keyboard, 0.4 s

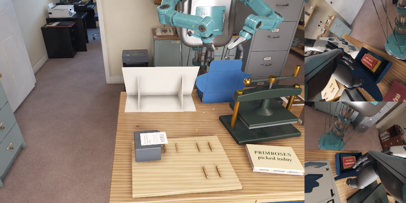R 296 498 1206, -16 95 -27, 68 30 67, 38, tips 15 20 124, 21 74 126, 4 74 125. L 480 498 1249, 21 97 -16, 97 -23 -13, 38, tips 15 -20 124, 21 -73 125, 4 -73 125. Base. Camera 755, 0 53 85, 100 1 0

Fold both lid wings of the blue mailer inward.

L> d25 s15 i1 e15 l3
